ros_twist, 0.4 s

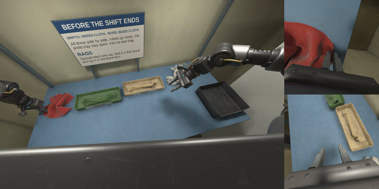R 481 -210 181, -1 58 -82, 99 9 5, 43. L 436 709 13, 0 1 -100, -11 99 1, 10. Base. Head -3 57. Camera 119 -5 670, 54 -3 -84, -5 -100 0

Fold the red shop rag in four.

right_twist: {linear: {x: 0.000, y: 0.000, z: 0.000}, angular: {x: 0.00, y: 0.00, z: 0.00}}
right_gripper: {position: 0.043}
left_twist: {linear: {x: -0.002, y: -0.001, z: 0.000}, angular: {x: 0.00, y: 0.00, z: -0.02}}
left_gripper: {position: 0.000}
cmd_vel: {linear: {x: 0.000, y: 0.000}, angular: {z: 0.000}}
head: {pan: 0.00, tilt: 0.00}
